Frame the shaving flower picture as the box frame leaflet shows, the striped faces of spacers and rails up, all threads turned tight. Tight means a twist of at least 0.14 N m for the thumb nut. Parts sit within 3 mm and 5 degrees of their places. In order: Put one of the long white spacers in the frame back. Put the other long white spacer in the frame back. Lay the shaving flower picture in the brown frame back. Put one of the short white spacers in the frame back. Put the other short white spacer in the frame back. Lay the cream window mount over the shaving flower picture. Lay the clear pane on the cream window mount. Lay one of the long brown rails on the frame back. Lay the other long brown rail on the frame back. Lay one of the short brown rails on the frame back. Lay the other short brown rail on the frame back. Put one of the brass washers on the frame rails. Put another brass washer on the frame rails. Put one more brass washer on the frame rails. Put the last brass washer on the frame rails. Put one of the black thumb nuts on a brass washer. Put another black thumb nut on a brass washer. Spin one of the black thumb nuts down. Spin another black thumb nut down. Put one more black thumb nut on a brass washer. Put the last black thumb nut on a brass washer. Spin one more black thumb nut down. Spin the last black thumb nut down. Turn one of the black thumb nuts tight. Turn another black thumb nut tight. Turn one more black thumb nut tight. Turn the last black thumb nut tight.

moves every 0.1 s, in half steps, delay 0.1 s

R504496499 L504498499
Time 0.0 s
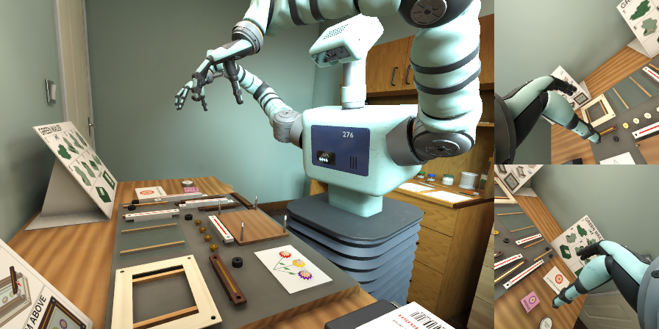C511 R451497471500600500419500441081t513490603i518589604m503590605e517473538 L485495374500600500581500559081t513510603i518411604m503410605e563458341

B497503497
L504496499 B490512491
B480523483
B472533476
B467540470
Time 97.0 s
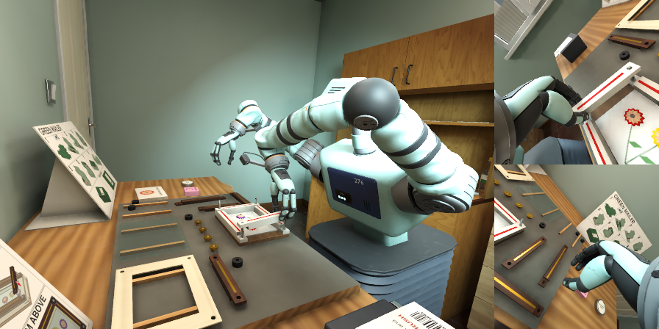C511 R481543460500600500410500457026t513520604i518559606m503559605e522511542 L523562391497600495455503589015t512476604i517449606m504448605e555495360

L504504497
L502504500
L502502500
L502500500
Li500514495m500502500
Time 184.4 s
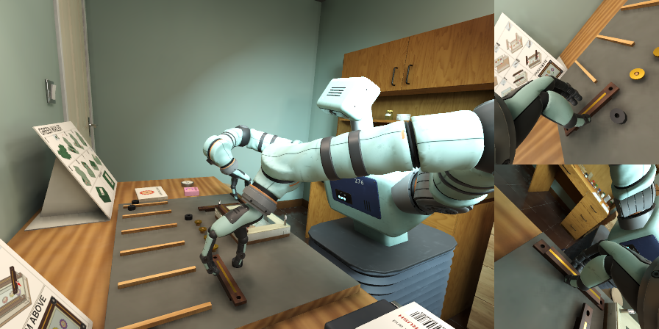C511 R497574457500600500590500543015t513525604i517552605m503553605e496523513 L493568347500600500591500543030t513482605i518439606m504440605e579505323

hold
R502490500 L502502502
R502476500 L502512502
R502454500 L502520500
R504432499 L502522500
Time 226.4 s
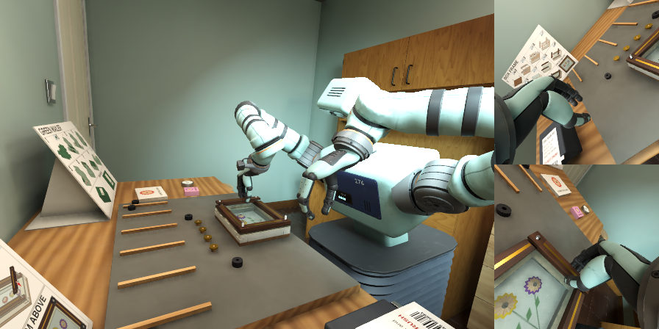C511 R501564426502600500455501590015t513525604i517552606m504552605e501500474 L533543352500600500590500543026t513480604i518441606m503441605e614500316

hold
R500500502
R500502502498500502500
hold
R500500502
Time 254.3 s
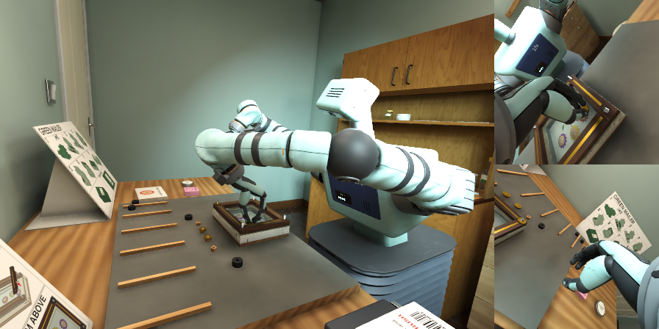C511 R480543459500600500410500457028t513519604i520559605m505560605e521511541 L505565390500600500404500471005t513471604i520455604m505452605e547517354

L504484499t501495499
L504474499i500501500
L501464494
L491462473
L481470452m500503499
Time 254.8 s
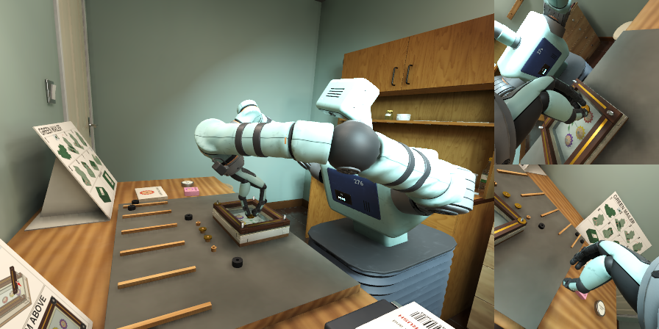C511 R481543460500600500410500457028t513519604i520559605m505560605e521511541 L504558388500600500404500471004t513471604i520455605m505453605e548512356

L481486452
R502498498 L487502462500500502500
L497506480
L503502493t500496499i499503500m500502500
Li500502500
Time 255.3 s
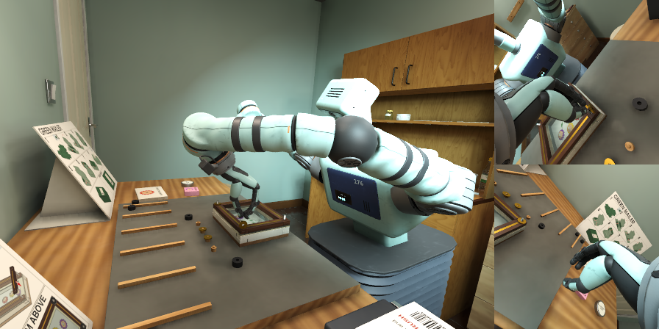C511 R480543459500600500409500457028t513519604i520559605m505560605e521511541 L500558380500600501404500471000t514467603i520456605m505455604e547511358

Lt499502501i500500501m500500501
Lt499499501i500502500m500502501
Li500502500
Lt500500501i501500500m500498500
L505498493t500507500i500490500m500490500
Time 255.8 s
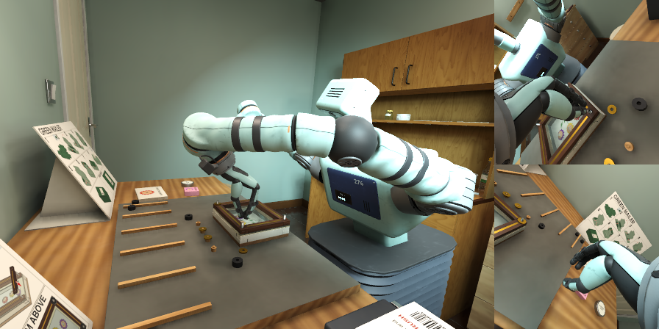C511 R480543459500600500410500457028t513519604i520559605m505560605e521511541 L500558380500600500404500471000t512466605i520457606m505457606e547511358

L507498484t500513500i500486501m500485500
L508500478i500486501m500487500
L506506479t500509500i500491500
L507516481
L507526481i500498499
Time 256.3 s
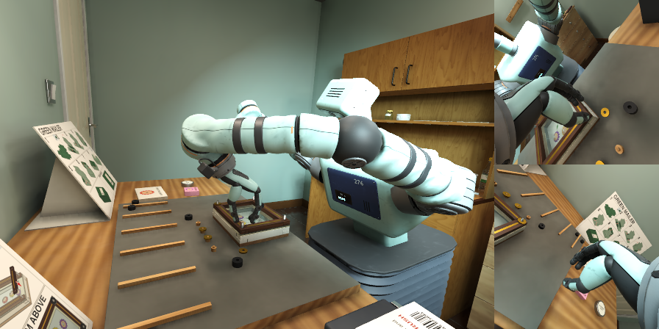C511 R480543459500600500410500457028t513519604i520559605m505560605e521511541 L501559375500600500404500471024t512479605i520443606m505442605e548511356

L507530483
L506528489
L505526495
L504522499
L504514499
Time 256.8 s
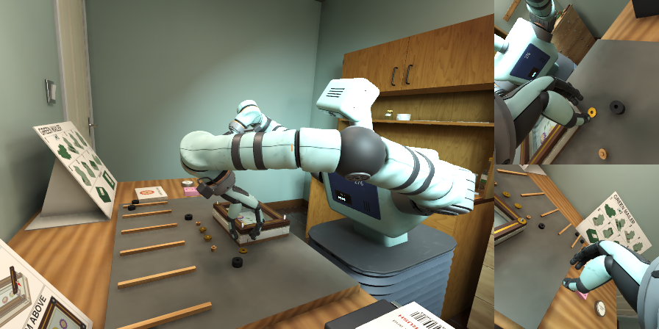C511 R480543459500600500410500457028t513519604i520559605m505560605e521511541 L501567372500600500404500471026t512480605i520441605m505442605e548516352

hold
hold
L506510501
L506520501
L504522501
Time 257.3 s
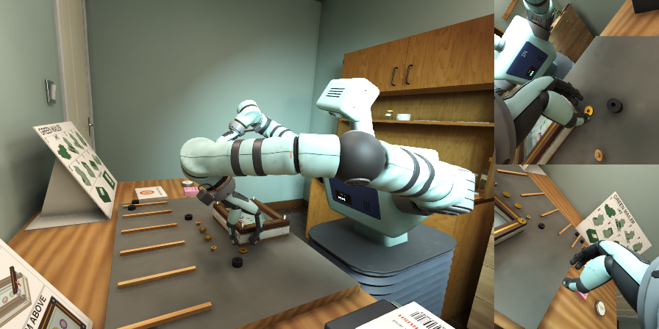C511 R480543459500600500410500457028t513519604i520559605m505560605e521511541 L501571372500600500404500471026t512480605i520441605m505442605e548518351

L504520499500500500500
L504510499
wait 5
L504500499
hold
hold
hold
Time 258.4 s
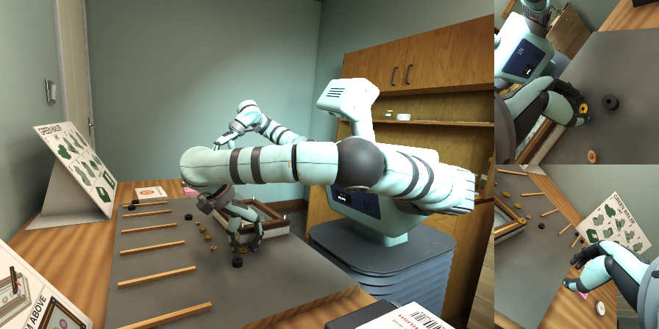C511 R480543459500600500410500457028t513519604i520559605m505560605e521511541 L501574372500600500404500471026t513480604i520441605m505442605e547521350

Lt500497500i500503500m500503500
Lt500495500i500505500m500505500
hold
Lt500494500i500506500m500505500
Lt500494500i500505500m500505500
L506498501t500493499i500505500m500505500
Lt500492499i500506500m500505500
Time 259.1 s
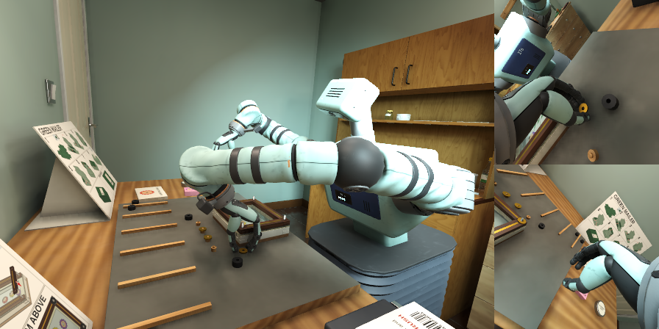C511 R480543459500600500410500457028t513519604i520559605m505560605e521511541 L501574372499600500404499471018t513478605i520448606m505448605e547521350

Lt500492499i500506500m500505500
Lt500499500m500501500
L504500499t500497499i499502499m500501499
Lt501496498i499501498m500502498
Lt501493498i499503498m500504498
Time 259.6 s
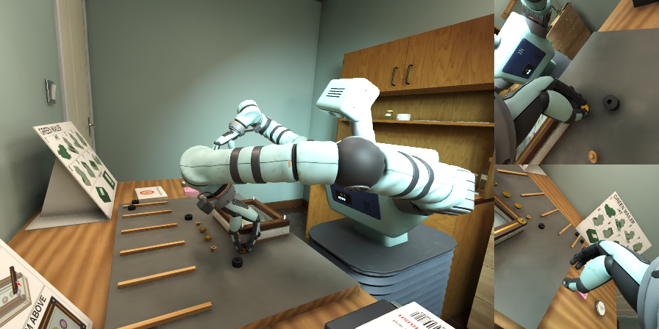C511 R481543459500600500410500457028t513519604i520559605m505560605e521511541 L501574372500600500404500471006t513471604i520454606m505452605e547521350

hold
hold
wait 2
L504498499t501492498i499503500m499505499
hold
Lm499505498
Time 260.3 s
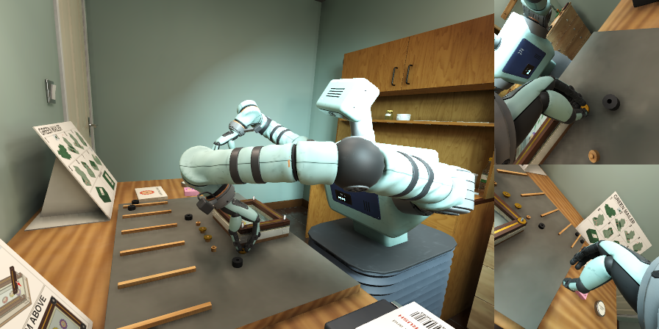C511 R480543459500600500410500457028t513519604i520559605m505560605e521511541 L501574372500600500404500471004t513471604i520455605m505453606e547520350

hold
L504500499
hold
hold
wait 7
L504498499
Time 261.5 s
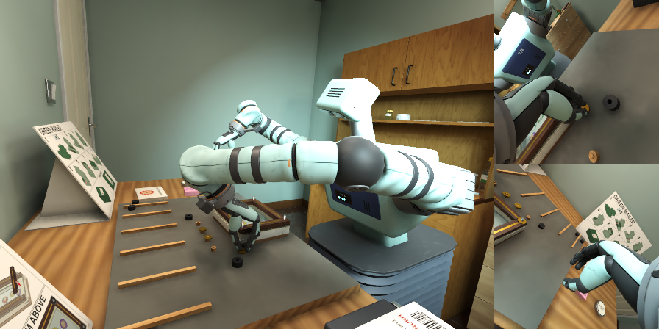C511 R480543459500600500410500457028t513519604i520559605m505560605e521511541 L501574372500600500404500471004t513471604i519455605m505453605e547520350

hold
hold
hold
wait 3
L504496499
L504494499
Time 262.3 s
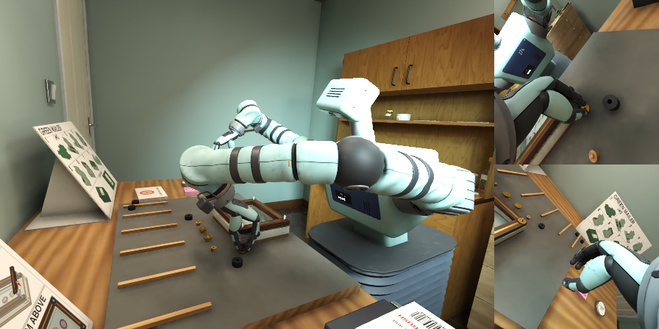C511 R480543459500600500410500457028t513519604i520559605m505560605e521511541 L501574372500600500404500471003t513470604i520455605m505454605e547520350

L504490499
L506484499
L506478499
L504474501t500495499i500504499m500501500
L504470501t500497499
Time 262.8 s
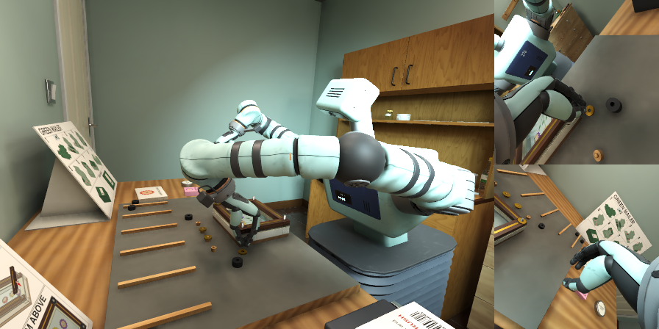C511 R480543459500600500410500457028t513519604i520559605m505560605e521511541 L501570372500600500404500471000t513465603i519456605m505457604e548518351

L504474499t499500502i501502501m501501502
Lt499499501
L504496499
Lt500497499i499503499m500502499
Lt500496499
L506490499i499503499
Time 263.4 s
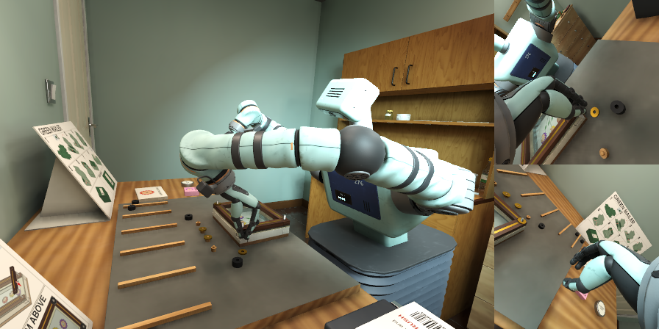C511 R480543459500600500410500457028t513519604i520559605m505560605e521511541 L501566372500600500404500471000t513465604i520458605m506458605e548516352

L506482499m500502499
L504476501
L504472501
L506478501
hold
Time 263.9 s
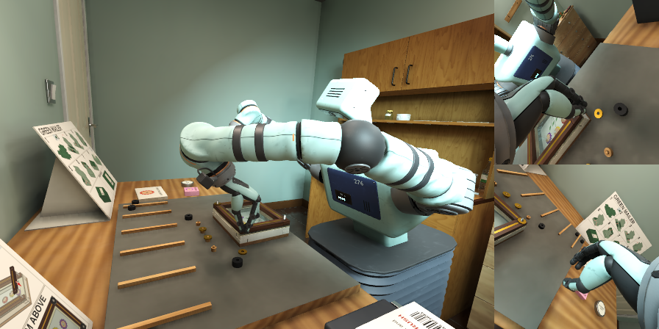C511 R480543459500600500410500457028t513519604i520559605m505560605e521511541 L501562372500600500404500471000t513465605i520458605m506458605e548513354

hold
hold
L504498499
hold
Lt500499500i500497501m499503498
Lt499512502i500483503m498508490
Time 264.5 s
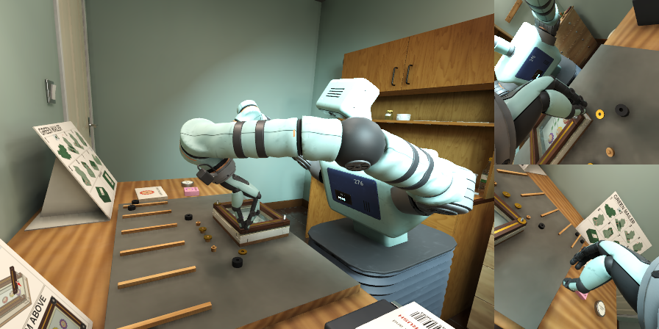C511 R480543459500600500410500457028t513519604i520559605m505560605e521511541 L501561372500600500404500471000t513465605i520458605m506458605e548512354

Lt499527502i498468502m498511475
Lt499535500i496461499m499506464
Lt501534498i493468496m501499470
Lt501523497i495481496m502495482
Lt501514497i496492497m501498495
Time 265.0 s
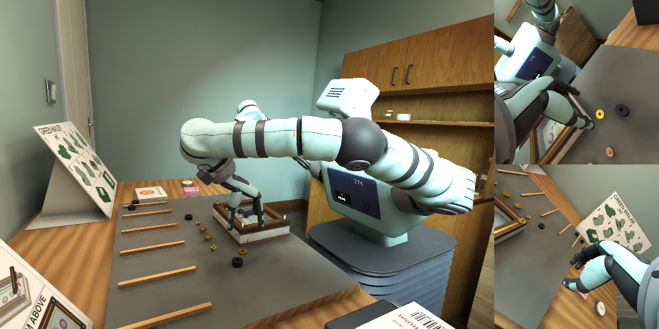C511 R480543459500600500410500457028t513519604i520559605m505560605e521511541 L501561372500600500404500471048t513501606i516416606m504466567e548512354

Lm500498497
Lt500498500i499501500m500499498
L504498497500508500500t500492499i499507501
L501498494500520500500t499489495i499512495
L501498494500516500500t500487489i500515489
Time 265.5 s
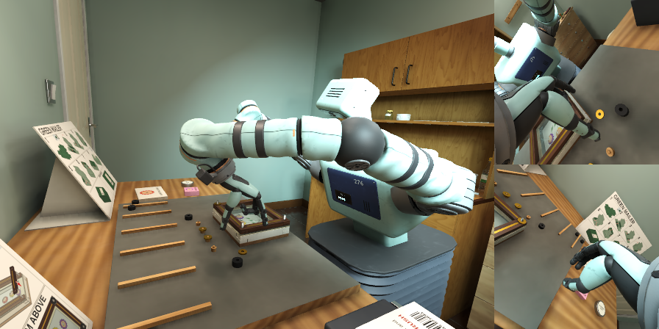C511 R480543459500600500410500457028t513519604i520559605m505560605e521511541 L501561372500600500404500473055t513506604i513414604m505464563e548512355

Lt500488488i500512487
Lt501488491i501510491
Lt501489495i501510496
Lt499500500i500499500
L504498501t500498499i500501500
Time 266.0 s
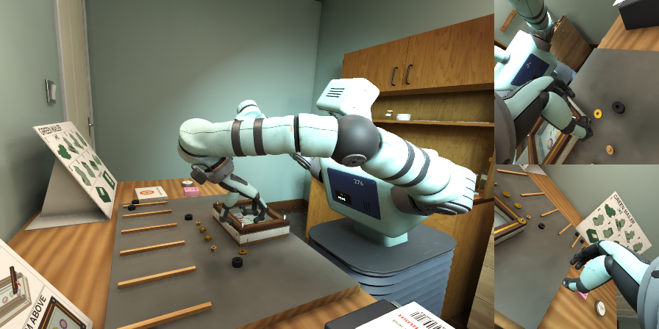C511 R480543459500600500410500457028t513519604i520559605m505560605e521511541 L500561371500600500402500480026t514487592i513434592m505464562e548511357

Lt500499499i500501499
Lt500497498i500506498m500500499
L506506499t500496498i501507498m500500497
L506516499t500501500i500501500m501500500
L506520499t500501501i500499501m500500501
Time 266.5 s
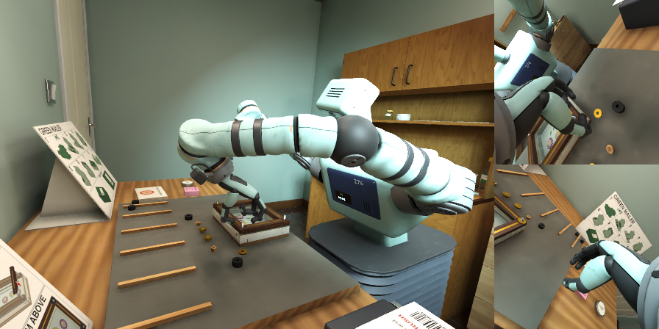C511 R480543459500600500410500457028t513519604i520559605m505560605e521511541 L500561371500600500402500480021t513484590i514439590m505463561e547511357

L506520501t500499500i500501500m500500501
L506520501t500498500i500500501m500500501
L504520499i500502500
L504520499i500500501
L506520499
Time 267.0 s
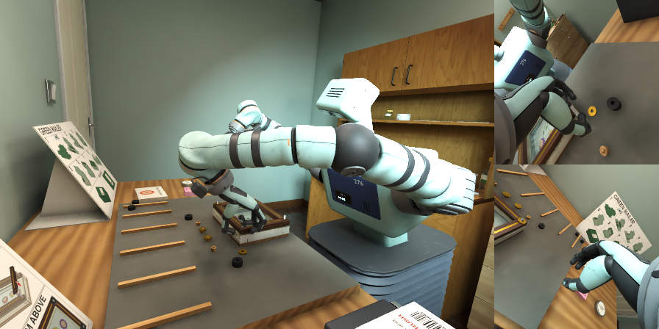C511 R480543459500600500410500457028t513519604i520559605m505560605e521511541 L500567371500600500402500480019t513483590i514439591m505464562e547515355

L506520499
L504520499
L504512499
L504502501500502500500
hold
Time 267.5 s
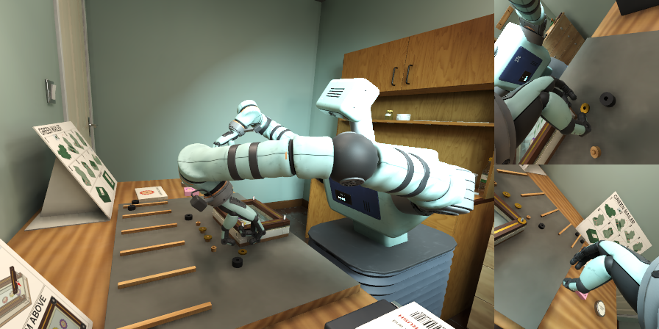C511 R480543459500600500410500457028t513519604i520559605m505560605e521511541 L500573371500600500402500480018t513482590i514440592m505464562e546519354

hold
L506506499
L506516499
L506518499
L506514499
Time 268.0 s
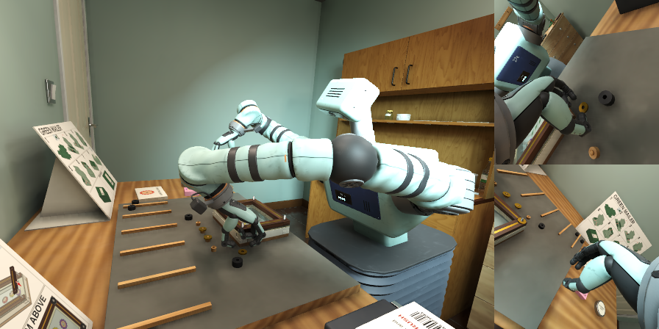C511 R480543459500600500410500457028t513519604i520559605m505560605e521511541 L500575371500600500402500481018t513482590i514440592m505464562e546520353

L504506499
hold
hold
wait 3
L504500499
hold
